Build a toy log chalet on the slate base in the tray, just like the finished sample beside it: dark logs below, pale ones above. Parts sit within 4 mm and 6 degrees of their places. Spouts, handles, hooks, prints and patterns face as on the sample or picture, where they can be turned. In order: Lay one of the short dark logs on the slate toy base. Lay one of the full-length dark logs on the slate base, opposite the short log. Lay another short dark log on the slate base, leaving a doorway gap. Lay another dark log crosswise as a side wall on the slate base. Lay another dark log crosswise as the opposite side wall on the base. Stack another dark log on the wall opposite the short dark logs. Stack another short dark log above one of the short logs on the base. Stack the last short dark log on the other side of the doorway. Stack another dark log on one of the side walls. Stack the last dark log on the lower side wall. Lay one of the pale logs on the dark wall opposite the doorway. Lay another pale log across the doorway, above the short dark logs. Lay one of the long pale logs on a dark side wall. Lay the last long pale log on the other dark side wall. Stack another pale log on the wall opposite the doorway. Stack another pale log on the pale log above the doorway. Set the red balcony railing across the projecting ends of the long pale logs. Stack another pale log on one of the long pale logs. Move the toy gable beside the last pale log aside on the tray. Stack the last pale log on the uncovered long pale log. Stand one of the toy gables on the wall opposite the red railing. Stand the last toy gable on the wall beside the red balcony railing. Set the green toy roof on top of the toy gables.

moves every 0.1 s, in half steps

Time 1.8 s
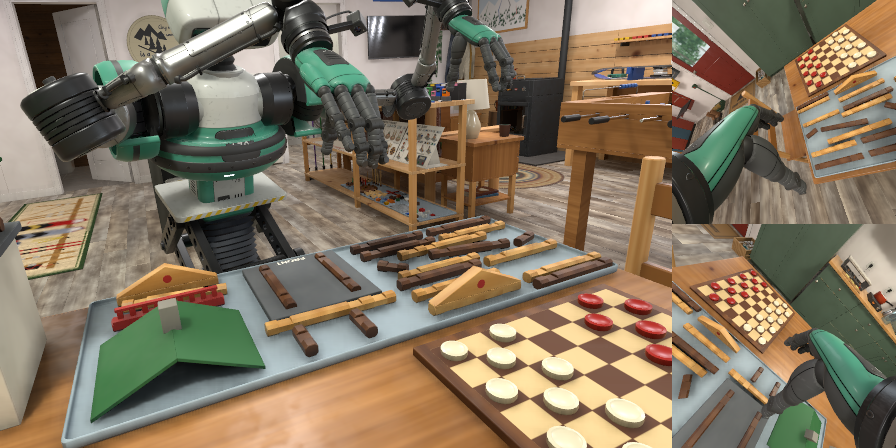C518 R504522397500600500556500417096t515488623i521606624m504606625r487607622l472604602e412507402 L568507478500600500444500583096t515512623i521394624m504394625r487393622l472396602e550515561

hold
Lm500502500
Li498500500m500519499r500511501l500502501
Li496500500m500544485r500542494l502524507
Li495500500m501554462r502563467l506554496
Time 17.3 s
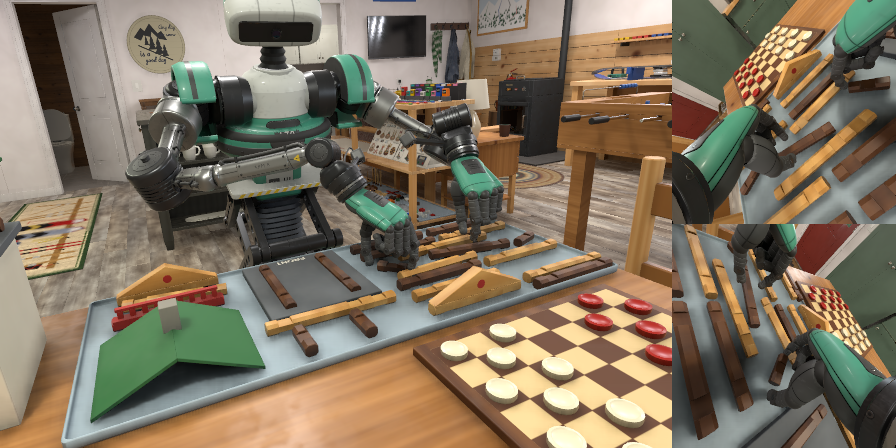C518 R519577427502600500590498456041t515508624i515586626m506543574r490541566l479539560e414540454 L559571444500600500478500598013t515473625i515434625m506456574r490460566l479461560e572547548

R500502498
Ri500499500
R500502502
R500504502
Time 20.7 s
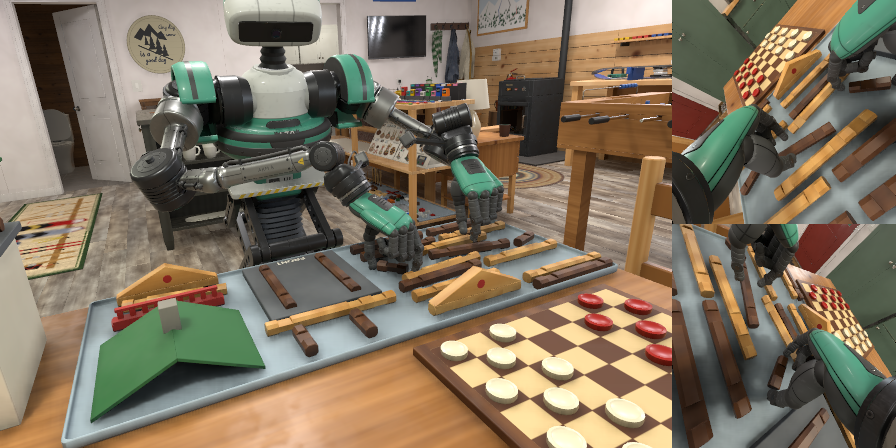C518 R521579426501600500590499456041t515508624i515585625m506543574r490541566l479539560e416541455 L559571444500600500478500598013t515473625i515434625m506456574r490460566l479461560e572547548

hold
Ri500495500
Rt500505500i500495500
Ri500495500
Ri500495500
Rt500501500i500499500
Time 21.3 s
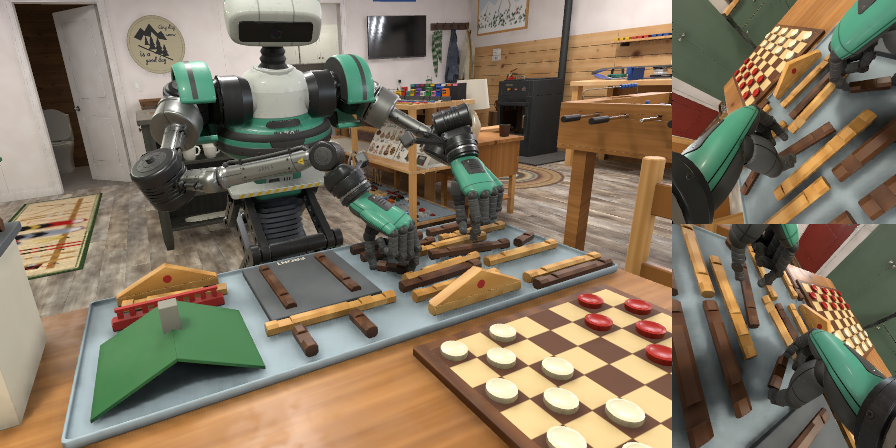C518 R521579426501600500590499456035t514510624i515577626m506543574r490541566l479539560e416541455 L559571444500600500478500598013t515473625i515434625m506456574r490460566l479461560e572547548

Rt501505500i501495499m500500499r500500499l500500499
Rt501510500i501491499m500500497r500500497l500500497
hold
R498498500500498500500t501511499m500500497r500500497l501500497
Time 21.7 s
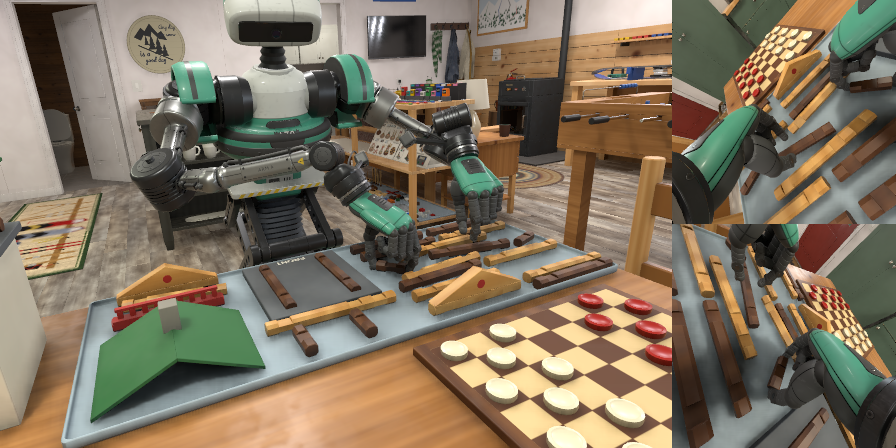C518 R520579426501600500590499456034t515510624i515575625m506543571r490540563l479539557e416541455 L559571444500600500478500598013t515473625i515434625m506456574r490460566l479461560e572547548

R491486502500492500500i501492499m500500497r500500497
R478474507500482500500t501511499m500500497l501501498
R457466514498466500500m500500497r500500497l500500498
R440468518498452500500
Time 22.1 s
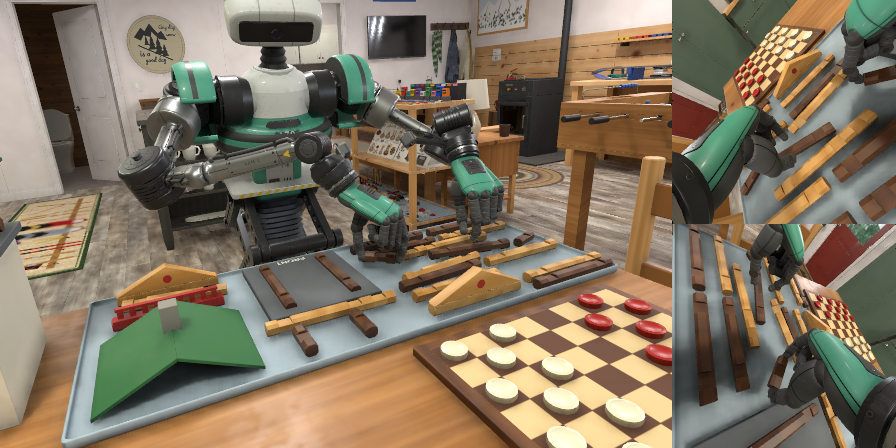C518 R514573428501600499597499474033t515512624i515576626m506543567r491540560l479540554e411539454 L559571444500600500478500598013t515473625i515434625m506456574r490460566l479461560e572547548

R429474520500442500500t500510500m500500497r500500497l500500498
R424484523502438500500e440488500
R424490523502438500500m500500497r499501498l500501498e448490504
R431496520500444500500e459496507
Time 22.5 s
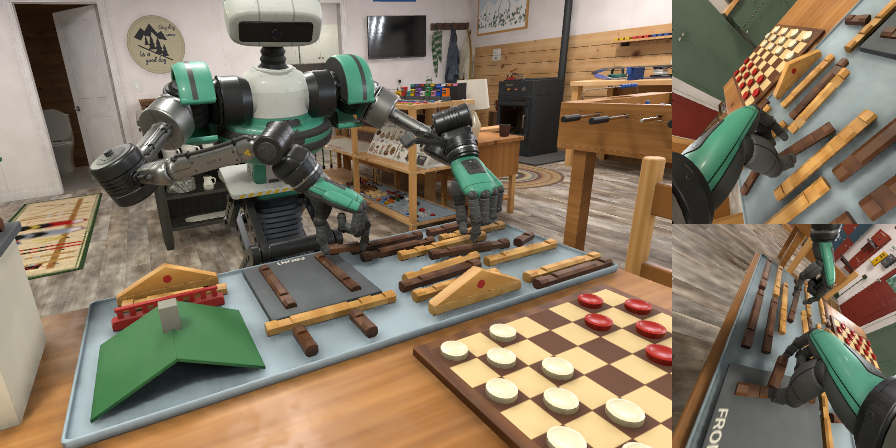C518 R498570432501600499598499518033t515512625i515576626m506543564r490541557l479540552e398537454 L559571444500600500478500598013t515473625i515434625m506456574r490460566l479461560e572547548

R442504517500452500500e469500507
R457514514502464500500m500501499r500501499l500501499
R475518508502480500500
R489514503502490500500
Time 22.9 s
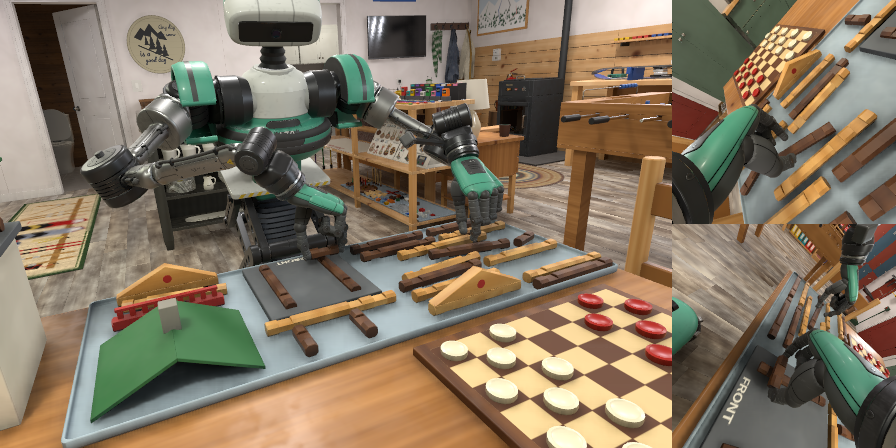C518 R491573435502600500592498538033t515512625i515576626m506544563r490542556l478542551e393538455 L559571444500600500478500598013t515473625i515434625m506456574r490460566l479461560e572547548

Rt501510499m500501500r500502499
hold
hold
R500500500
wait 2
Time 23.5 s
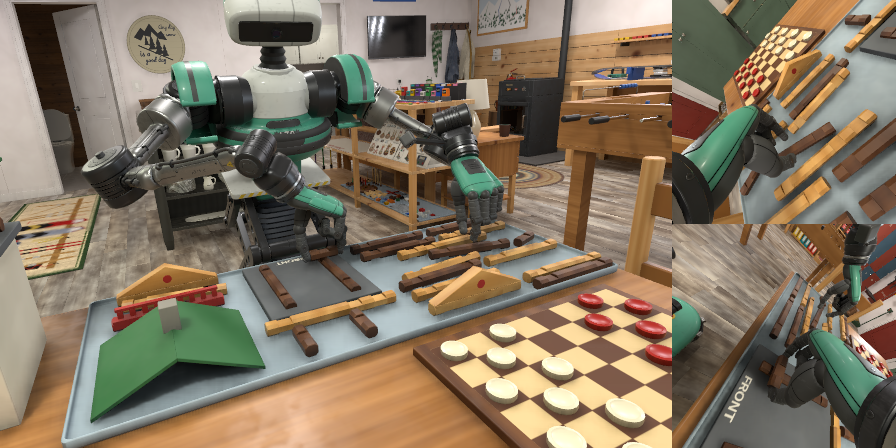C518 R490574435502600500592498540034t515512625i515576626m506545563r490543556l478542551e393538455 L559571444500600500478500598013t515473625i515434625m506456574r490460566l479461560e572547548

R501500502499500504500 L502510500
R503500503501500506500 L504522501500498500500
R503500503 L504530501
R502502500 L502530500
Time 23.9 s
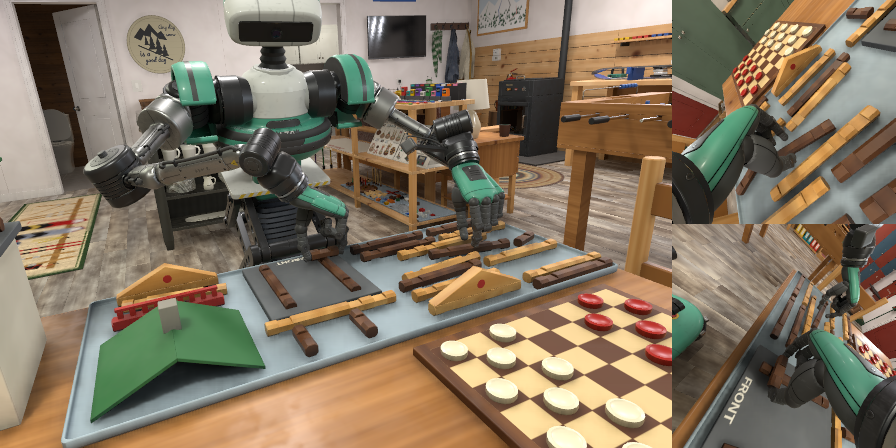C518 R491574435499600501592501540034t515512625i515576626m506545563r490543556l478542551e395537455 L560575444500600500477500597013t515473625i515434625m506456574r490460566l479461560e571548549

R500506500 L498522501
R500508500 L498510501
R500506502
R500506502
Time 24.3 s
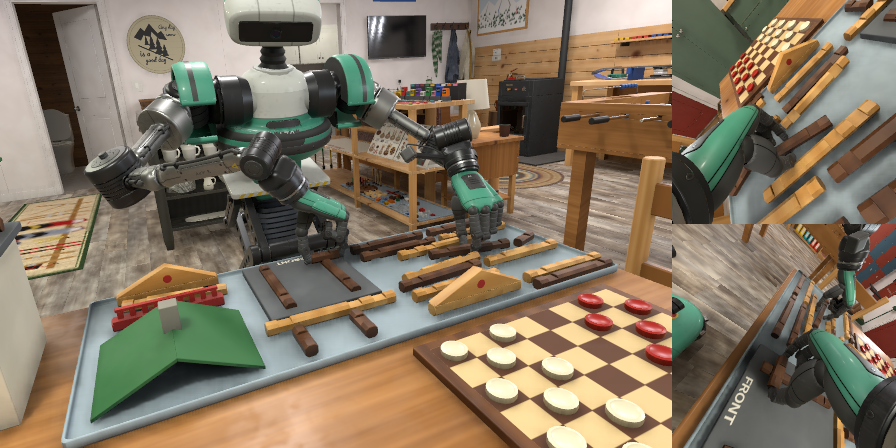C518 R491575435499600501592501540034t515512625i515576626m506545563r490543556l478542551e395538455 L559578444500600500477500597013t515473625i515434625m506456574r490460566l479461560e571549549

L500500500
R500502500
hold
hold
hold
R500502500
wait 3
Rt500505500i500495500 Lt500494500i500505500
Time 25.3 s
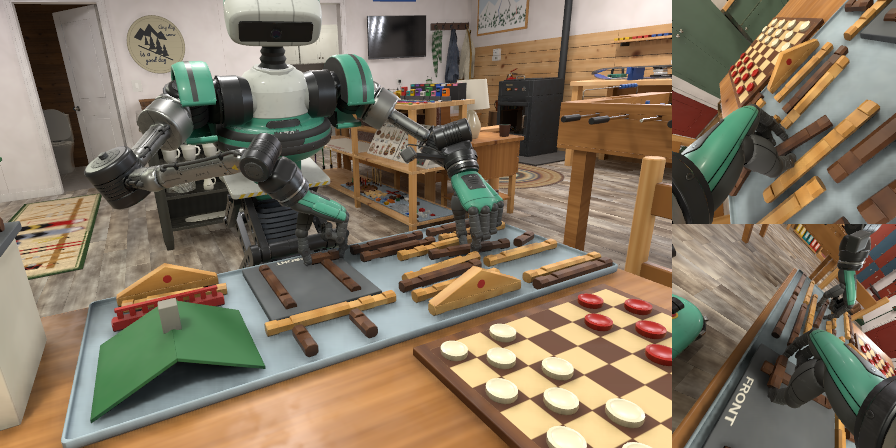C518 R491576435499600501592501540034t515511624i515576626m506545563r490543556l478542551e395538455 L559578444500600500477500597012t515473625i515434626m506456574r490460566l479461560e571549549

Rt500501500i500500501
Rt500499500i500501500 Lt500494500i500506500
Rt500499500i500502500 Lt500499500i500502500
Rt500498500i500503500 Lt500496498i501505498m500500499r500500499l500500499
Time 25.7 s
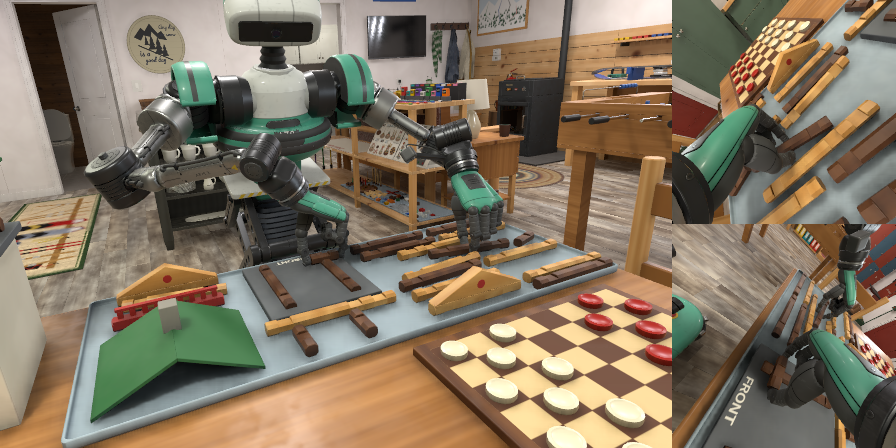C518 R491576435499600501592501540037t515509625i515576626m506545563r490543556l478542551e395538455 L559578444500600500477500597006t515469625i515438626m506456574r490460566l479461560e571549549

Rt500498500i500504500 Lt501491497i502509497m500500497r500500497l500500497
Rt500495500i500511500m500499504r500498504l500499503 Ll501500497
Rt500497500i500511499m500500506 Li501508498m500500497r500500497l501499497
Rt500499500i500505500m500500506r500498507l501498506 Lm500500497r500500497l501499497
